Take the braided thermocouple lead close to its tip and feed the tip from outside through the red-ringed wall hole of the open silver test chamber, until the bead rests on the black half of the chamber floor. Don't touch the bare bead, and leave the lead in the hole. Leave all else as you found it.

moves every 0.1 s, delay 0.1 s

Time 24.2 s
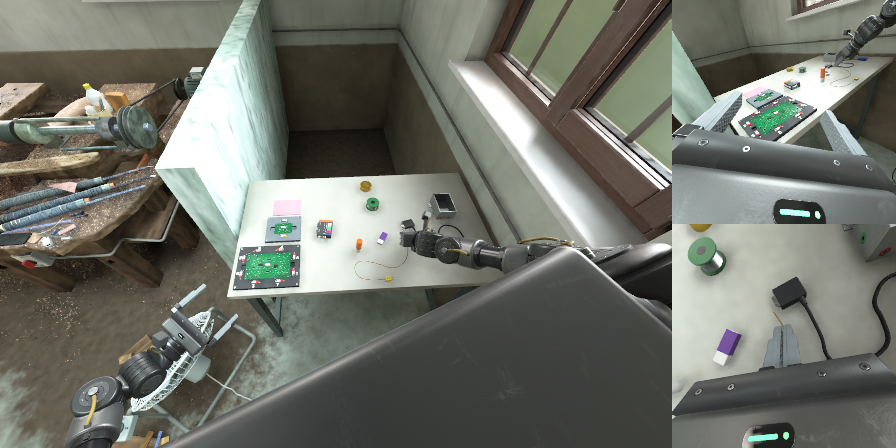C554 R570706385498575566600500503001e611615304 L421673309558507581573538444110e407639205

hold
hold
hold
R510496500500504500500
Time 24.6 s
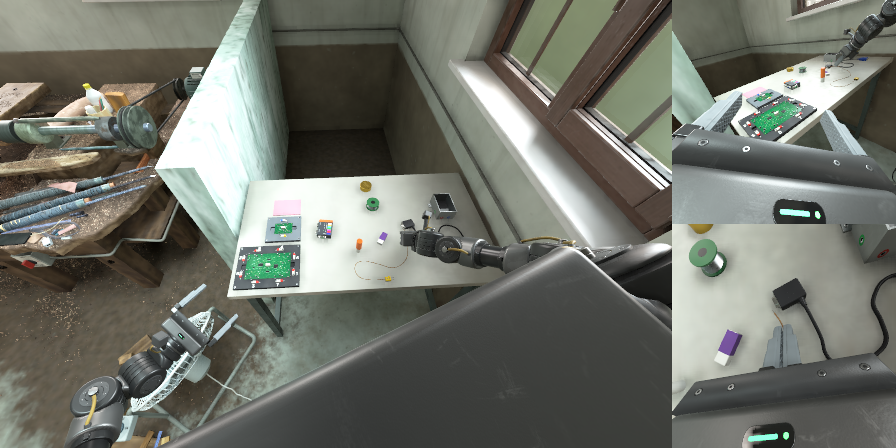C554 R570706385498575566600500503001e611615304 L421673309558507581573538444110e407639205

R521493500500509500500
R532493502501512500500
R538495505501514500500
R541497507501515500500
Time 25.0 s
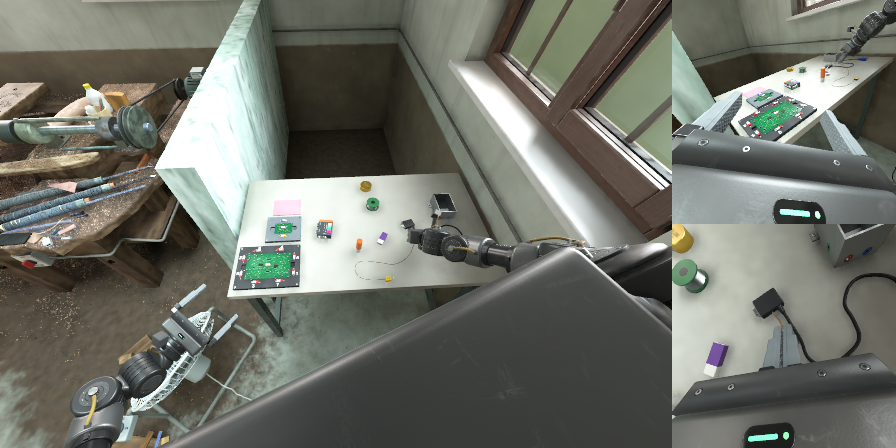C554 R580703386507575566599500489001e614613303 L421673309558507581573538444110e407639205

R541499508501514500500
R541501510501512499500
R540503511501510499500
R534505512501508500500
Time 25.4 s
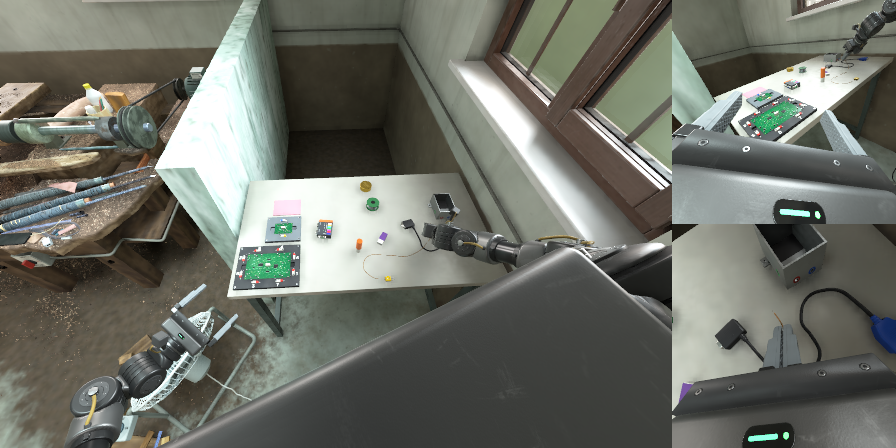C554 R598703390520574564596500470001e616612303 L421673309558507581573538444110e407639205

R527506512501506500500
R517507510
R510507508500502499500
R505504505
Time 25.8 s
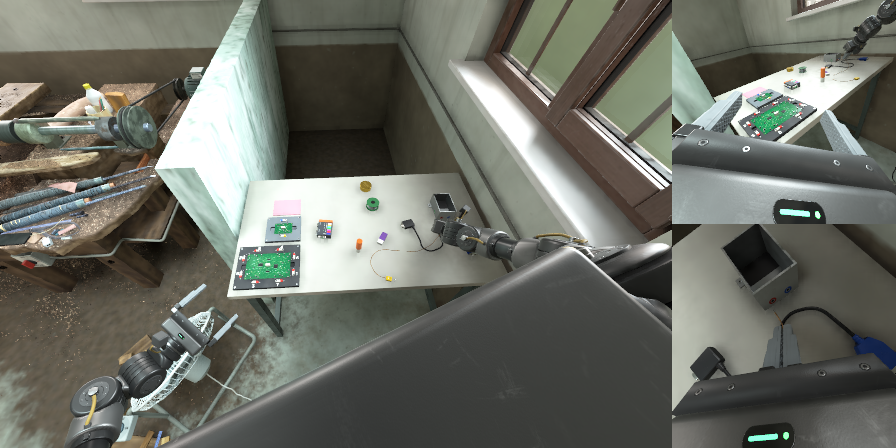C554 R608706394524573563593501464001e613613305 L421673309558507581573538444110e407639205

hold
hold
hold
hold
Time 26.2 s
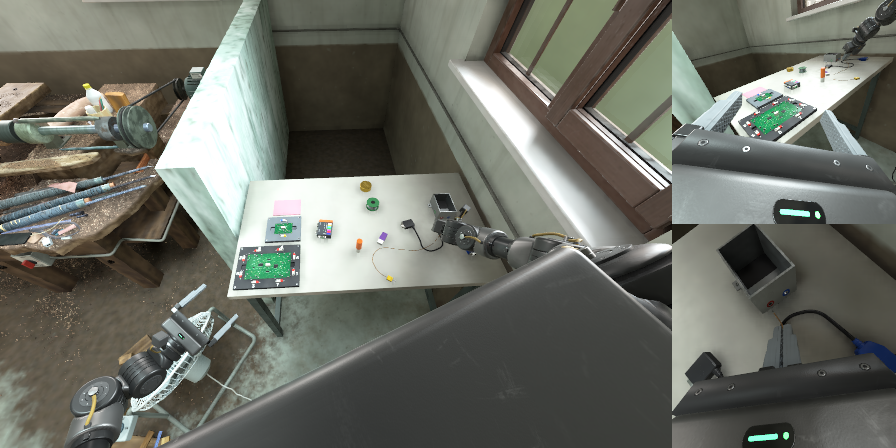C554 R609707395525573563593500463001e611614306 L421673309558507581573538444110e407639205

hold
hold
hold
hold
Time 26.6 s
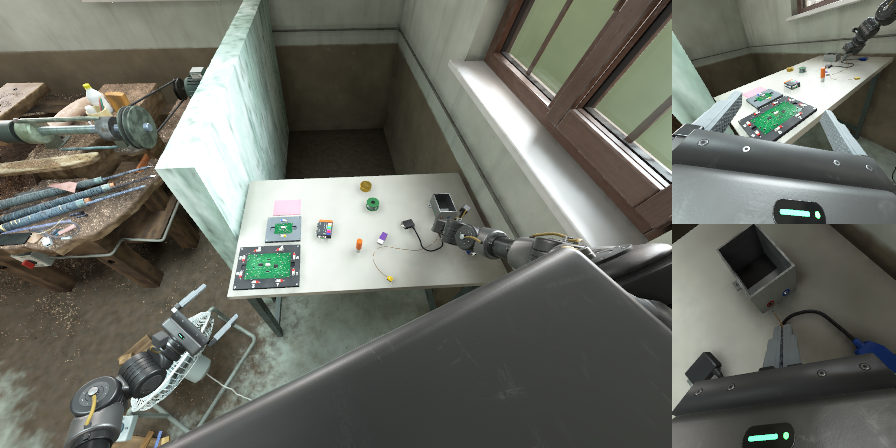C554 R609707395525573563593500463001e611614306 L421673309558507581573538444110e407639205

hold
hold
hold
hold
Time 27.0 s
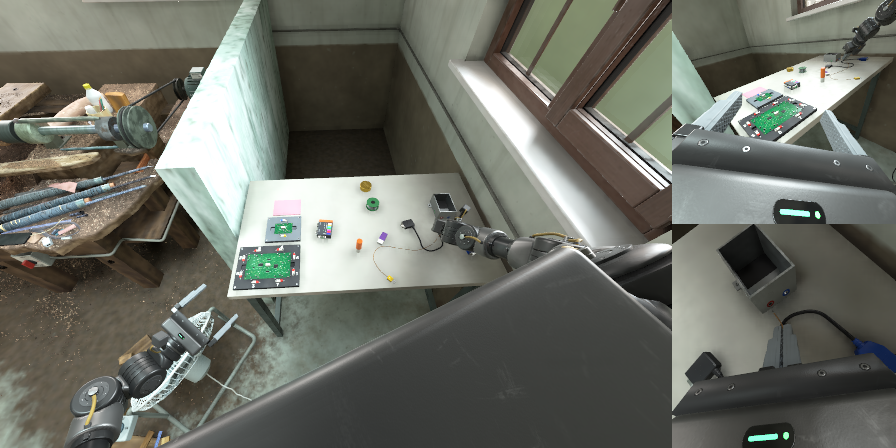C554 R609707395525573563593500463001e611614306 L421673309558507581573538444110e407639205

hold
R501500502
R502500505
R502500507
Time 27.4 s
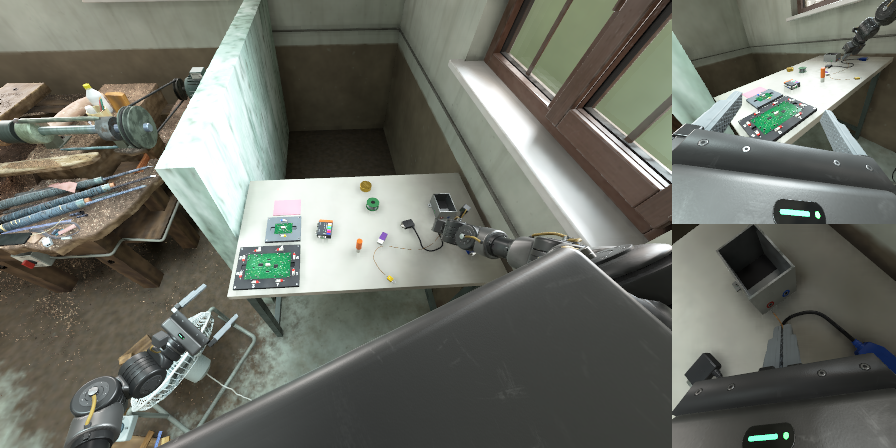C554 R609707396526573563593500463001e611614306 L421673309558507581573538444110e407639205

R501500508
R500500508501501500500
R499500508501503500500
R499501508500504500500
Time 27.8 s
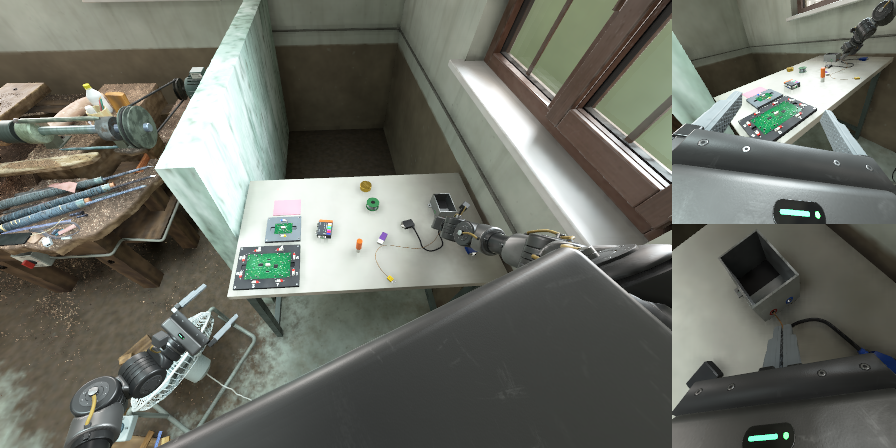C554 R609707399526573563592500462001e609615308 L421673309558507581573538444110e407639205

R499501508500504500500
R499501508501504500500
R499501508501504499500
R499500507500504499500
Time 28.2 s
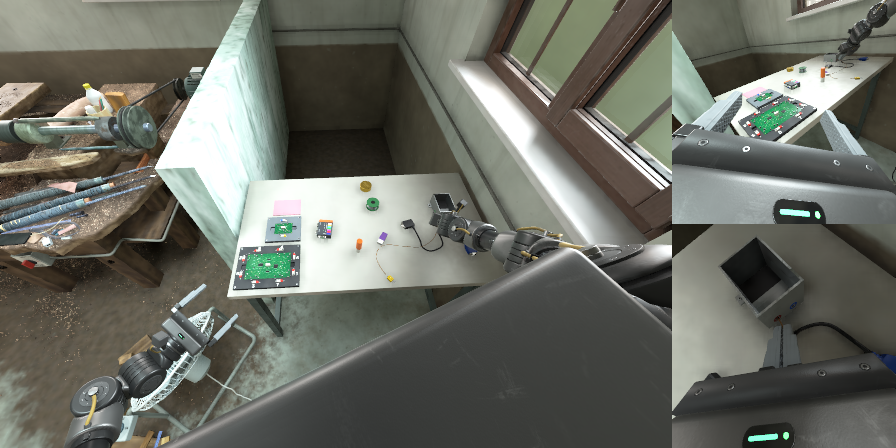C554 R609708403530572562590500456001e604616311 L421673309558507581573538444110e407639205

R500500505500503500500
hold
hold
hold
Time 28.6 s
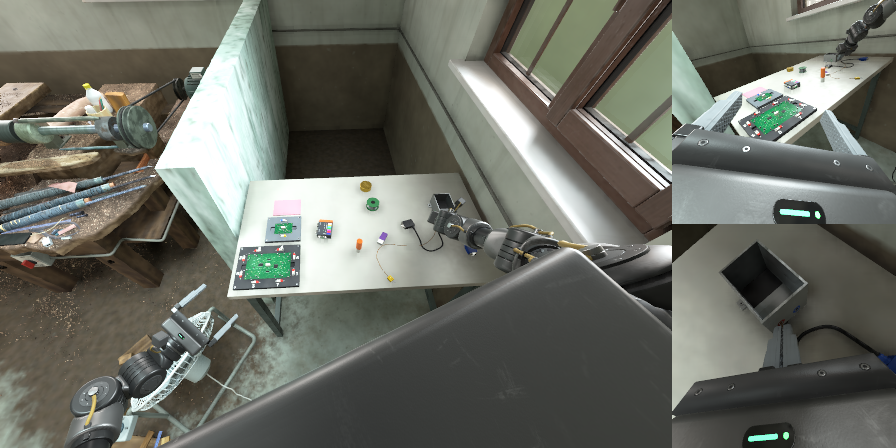C554 R609708404532572561589500453001e600617313 L421673309558507581573538444110e407639205

hold
hold
hold
R500500500500500500508
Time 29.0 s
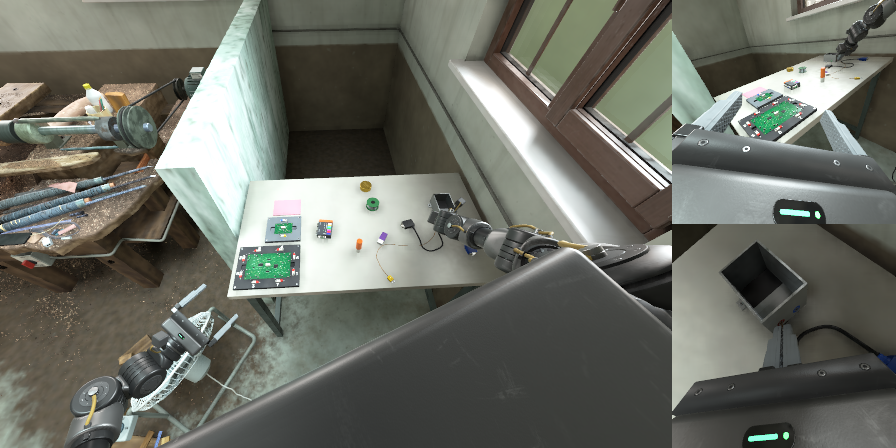C554 R609708404532572561589500454001e600617313 L421673309558507581573538444110e407639205

hold
hold
hold
R499499498500500500509
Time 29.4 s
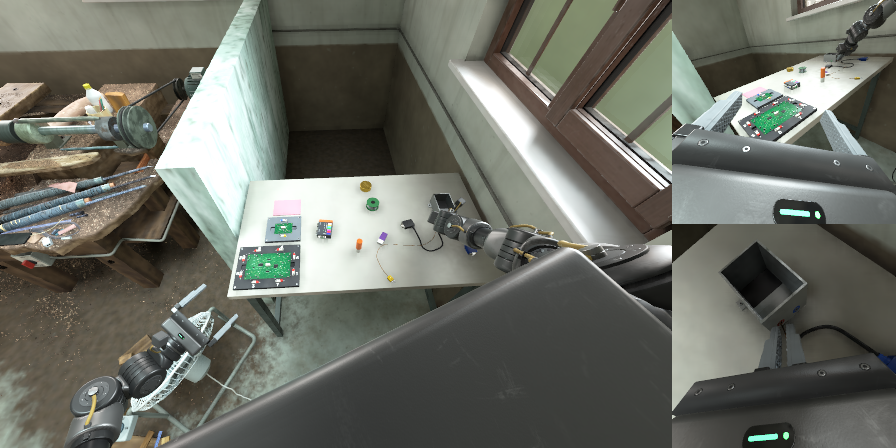C554 R609708404532572561589500454008e600617313 L421673309558507581573538444110e407639205

R497497494
R494497490500499500508
R491499487
R488501483499498500500
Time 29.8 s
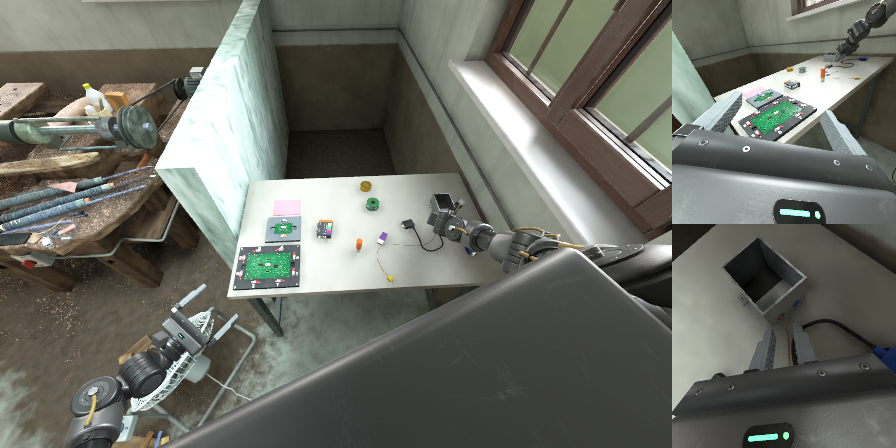C554 R606707401531572561589500454026e604617310 L421673309558507581573538444110e407639205

R485502481499497500500
R485502483499497501500
R489501486499498501500
R493500492
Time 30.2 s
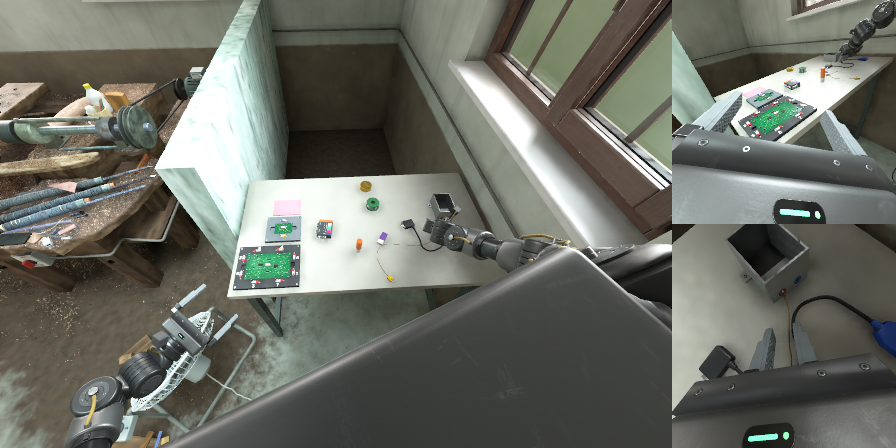C554 R601708394529573561590500457026e607617306 L421673309558507581573538444110e407639205

R497501496
hold
hold
R499501497500500500497
R499502494500501500496
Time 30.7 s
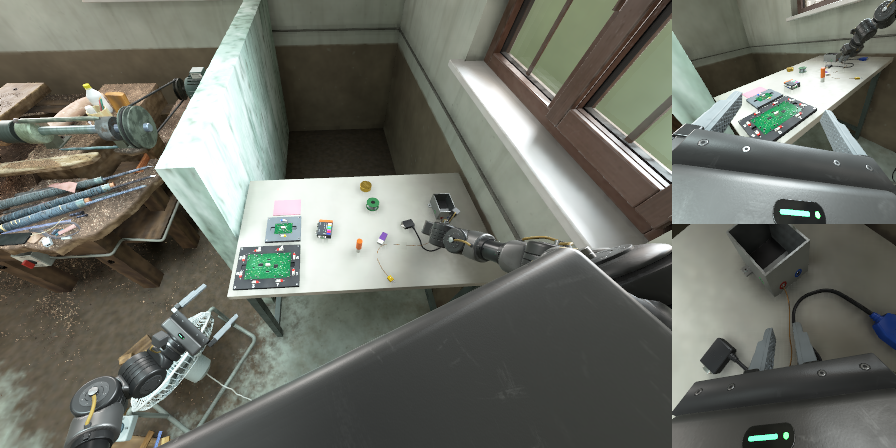C554 R600708392528574561591500458026e609617305 L421673309558507581573538444110e407639205

R499503493
R498503495499501500497
R499504497
R500504499500500500497
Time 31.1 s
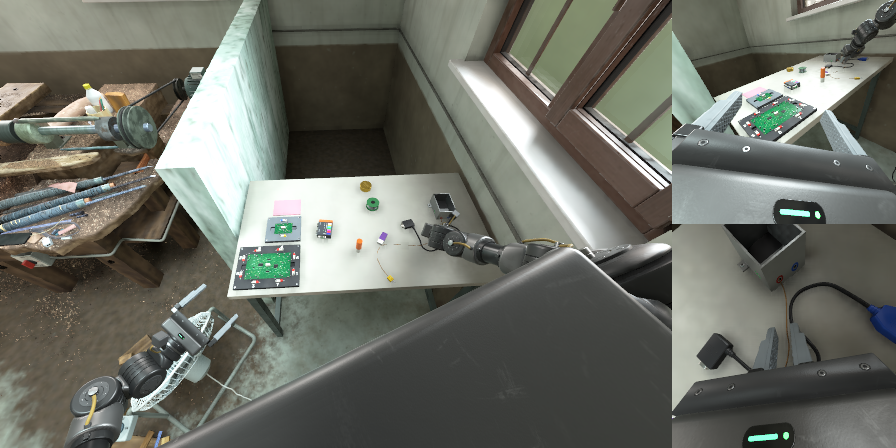C554 R599709390529574561590500457019e609617304 L421673309558507581573538444110e407639205

R500505500
R500504500500500500497
hold
R500500500500500500497
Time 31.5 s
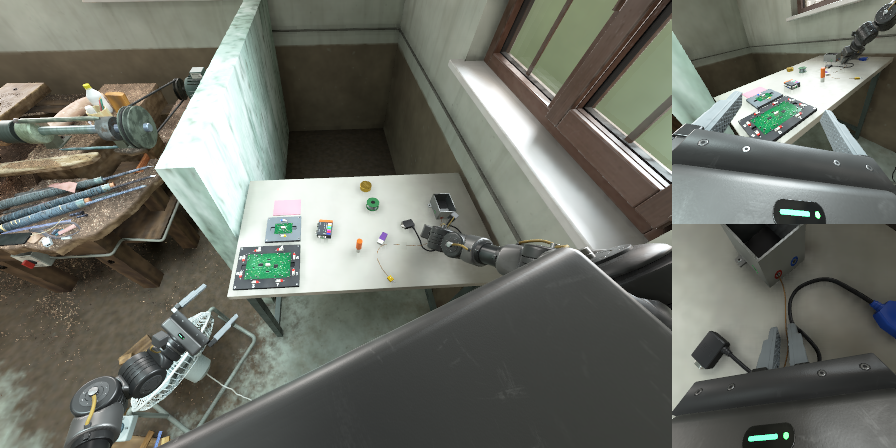C554 R599711390529574560590500457012e607618304 L421673309558507581573538444110e407639205

hold
R500500500500500500497
hold
R500500500500500500497
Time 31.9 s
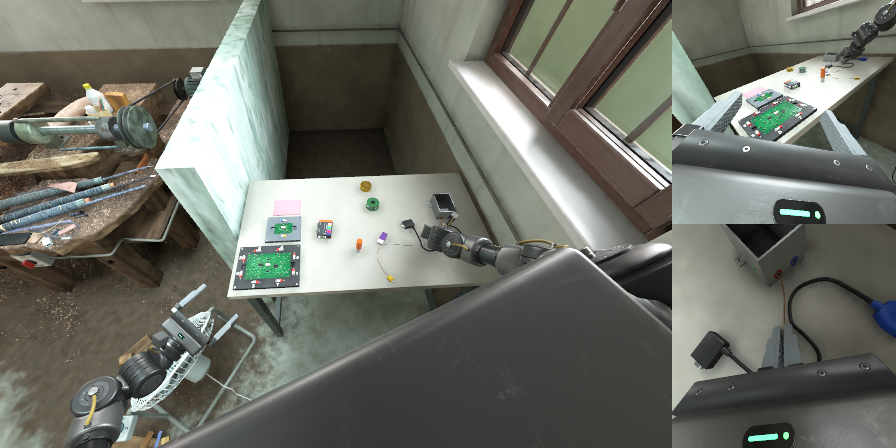C554 R599711390529574560590500457002e607618304 L421673309558507581573538444110e407639205

hold
hold
hold
R500497500
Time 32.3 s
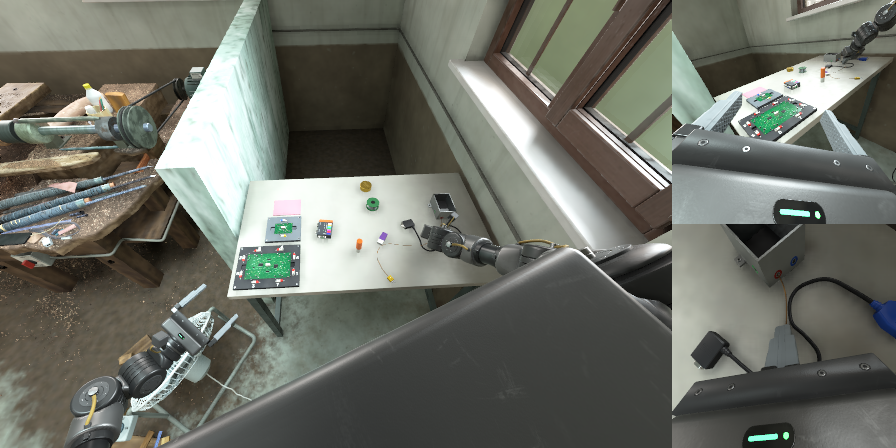C554 R599711390529574560590500457000e607618304 L421673309558507581573538444110e407639205

R501493501e505498497
R504489504500499500500e507496498
R506489506
R504493504501499500500
